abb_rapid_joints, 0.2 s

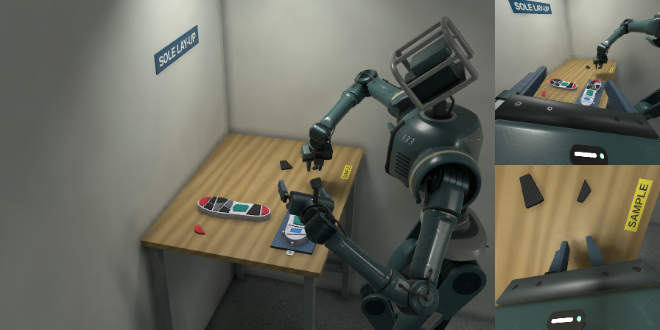R joints 91 74 -114 123 -121 88 136, 356 -402 66, 5 -42 -91, -99 -15 1, 33. L joints 23 45 5 109 -55 75 -66, 427 207 341, 18 -98 -7, -94 -15 -31, 110. Torso joints 411. Base. Camera 484 1578 1179, 6 -87 -49, -100 -5 -4
T_ROB_R: MoveAbsJ [90.5,73.8,-114.0,122.9,-120.9,88.4,136.1], vmax, fine, tool0;
T_ROB_R: g_MoveTo 32.7;
T_ROB_L: MoveAbsJ [23.0,45.5,4.7,109.2,-55.3,74.6,-65.5], vmax, fine, tool0;
T_ROB_L: g_MoveTo 110.0;
Set_torso [411.3];
Set_base [0.0,0.0,0.0];

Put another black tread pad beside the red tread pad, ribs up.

T_ROB_R: MoveAbsJ [89.7,77.1,-113.1,118.6,-118.9,88.7,138.1], vmax, fine, tool0;
